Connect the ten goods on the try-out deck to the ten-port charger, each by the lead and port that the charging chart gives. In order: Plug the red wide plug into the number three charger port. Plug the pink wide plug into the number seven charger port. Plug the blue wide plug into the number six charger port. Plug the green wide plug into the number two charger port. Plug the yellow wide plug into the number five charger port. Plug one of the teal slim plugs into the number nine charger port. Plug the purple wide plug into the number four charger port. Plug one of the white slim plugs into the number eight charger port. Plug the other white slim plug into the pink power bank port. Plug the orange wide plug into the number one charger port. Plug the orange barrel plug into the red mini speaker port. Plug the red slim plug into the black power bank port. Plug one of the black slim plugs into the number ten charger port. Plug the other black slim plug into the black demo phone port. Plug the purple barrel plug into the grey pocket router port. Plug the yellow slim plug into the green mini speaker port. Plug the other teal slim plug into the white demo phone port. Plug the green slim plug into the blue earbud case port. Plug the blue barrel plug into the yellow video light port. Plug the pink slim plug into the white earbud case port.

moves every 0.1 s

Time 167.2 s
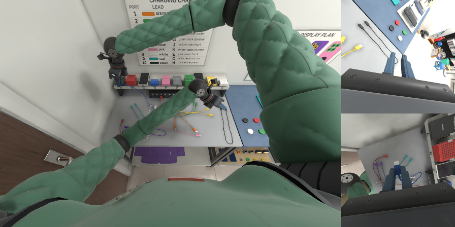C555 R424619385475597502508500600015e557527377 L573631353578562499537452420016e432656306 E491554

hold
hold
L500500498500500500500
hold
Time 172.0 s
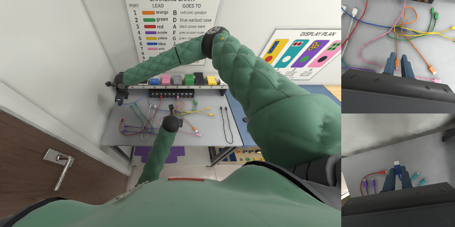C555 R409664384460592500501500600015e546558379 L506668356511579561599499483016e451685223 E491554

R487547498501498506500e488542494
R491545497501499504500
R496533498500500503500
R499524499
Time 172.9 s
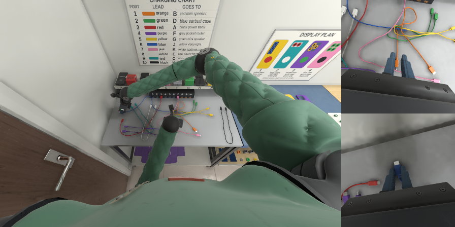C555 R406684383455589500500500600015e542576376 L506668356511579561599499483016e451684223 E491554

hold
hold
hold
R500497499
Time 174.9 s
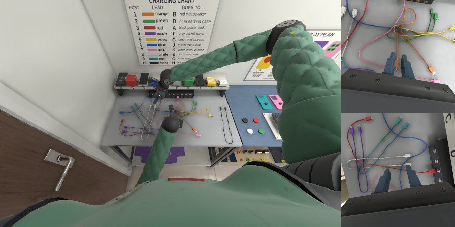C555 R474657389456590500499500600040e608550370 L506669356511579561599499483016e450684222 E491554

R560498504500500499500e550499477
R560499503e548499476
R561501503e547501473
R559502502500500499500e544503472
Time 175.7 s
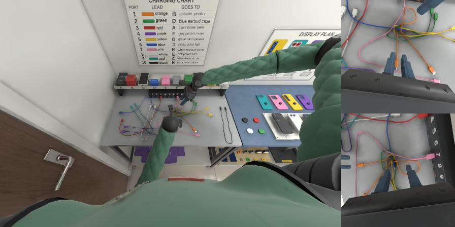C555 R518665391457590500499500600040e642552350 L505669356511579561599499483016e449684223 E491554

R501520494
R499507497
hold
R499498498
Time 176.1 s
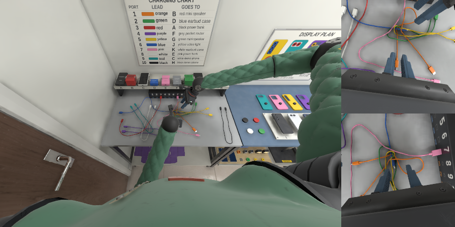C555 R519671390458591500499500600040e642555350 L505669356511579561599499483016e449684222 E491554

hold
hold
hold
hold
hold
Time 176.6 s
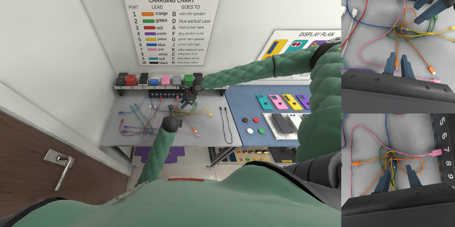C555 R519671390458591500499500600040e642555351 L505669356511579561599499483016e449684223 E491554

R501501492500498496472
R504505485500497493500e491496507
R505507481500496490500e489494509
R504508482501495488500e490502508
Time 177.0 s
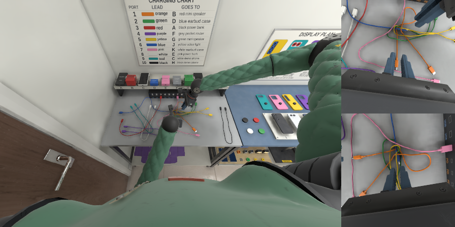C555 R521673384468595498495500600012e639553353 L505669356511579561599499483016e449684223 E491554

R504510483501495487500e489514507
R504513486501496489500
R503516490500497492500
R500516494
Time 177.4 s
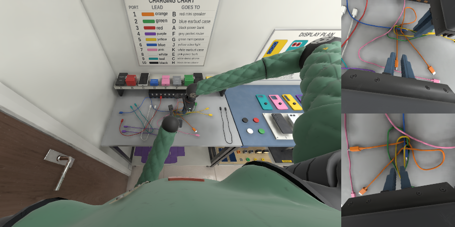C555 R522680380482598498489500599012e635557356 L505669356511579561599499483016e449684223 E491554

R500514496500500498500
R500511498
R499505499
hold
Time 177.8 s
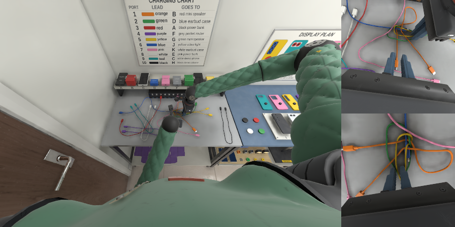C555 R522684379483598498489500599012e633560356 L505669356511579561599499483016e449684223 E491554

hold
R500499498500500500488
hold
hold
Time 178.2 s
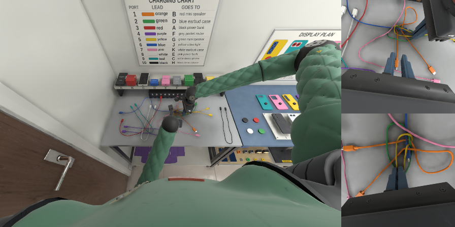C555 R523684379483598498489500599002e634560356 L505669356511579561599499483016e449684223 E491554

hold
hold
hold
hold
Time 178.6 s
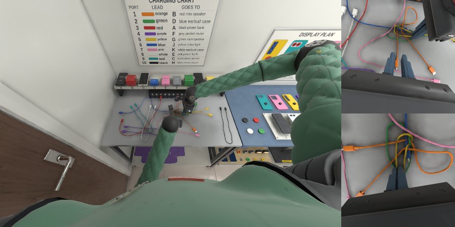C555 R523684379483598498489500599002e634560356 L505669356511579561599499483016e449684223 E491554

hold
hold
hold
R496498498
R492497497500501500500
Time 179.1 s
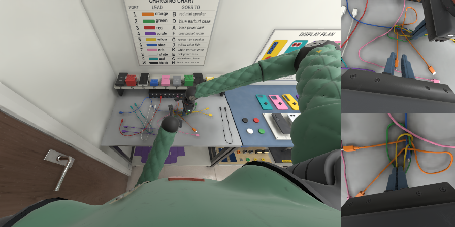C555 R522684379483598498489500599002e633560357 L505669356511579561599499483016e449684223 E491554

R490497497500502501500
R490497497500503502500
R490497498500503502500
R489498499501503501500
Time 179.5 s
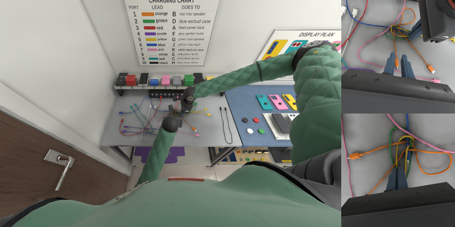C555 R518684378481598498493500600002e632561357 L505669356511579561599499483016e449684223 E491554

R489498500501502501500e492502505
R491498499500502501500e492500505
R494498499e495501503
hold
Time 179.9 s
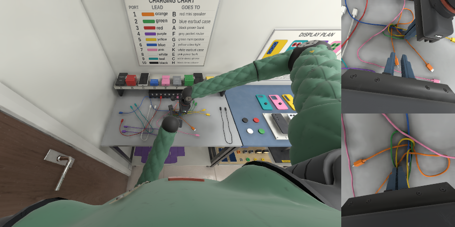C555 R515684378479598499496500600002e630561359 L505669356511579561599499483016e450684223 E491554

hold
hold
R499498499500500500510
hold
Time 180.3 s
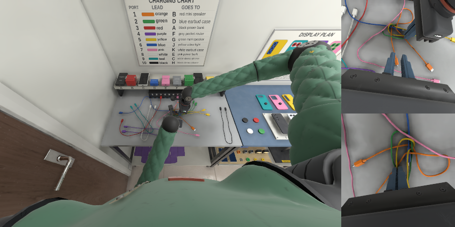C555 R515684378479598499496500600002e630561359 L505669356511579561599499483016e449684223 E491554

hold
hold
R499494499
R500486499500500502500
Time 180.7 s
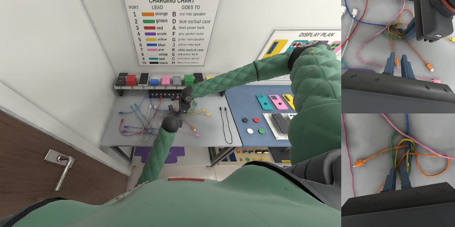C555 R515683378479598499496500600012e630561359 L505669356511579561599499483016e449684222 E491554

R500480501500499506500
R501479505500498511500
R502483510499498515528
R502487515499498517500
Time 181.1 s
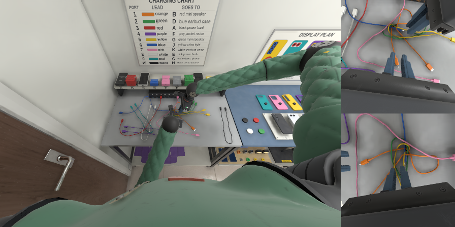C555 R515675381465594497494500600012e639560353 L505669356511579561599499483016e450684223 E491554

R503491518499498516500
R502493518500498513500e512509489
R502496514500499509500
hold
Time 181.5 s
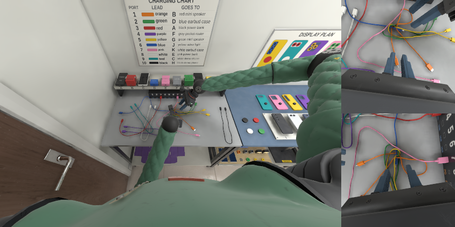C555 R516673388448585495491500600040e644563348 L505669356511579561599499483016e449684223 E491554

R499498500500500501500
hold
hold
L504500510499508501500
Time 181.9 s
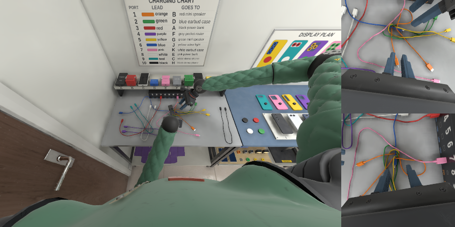C555 R516673389447585495491500600040e645563347 L505669356511579561599499483016e449684223 E491554

L508502522497518502500
L507503528495525502500
L505505527494529502500
L501508525495531503500
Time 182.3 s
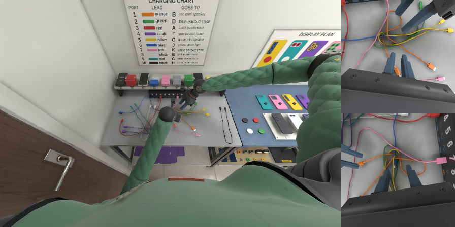C555 R516673389448585495491500600040e645563347 L508671367527583549588500452016e439683241 E491554

R500498498 L496510522496529503500
L491511518497524503500
L490510514498517502500
L494505507499509501500
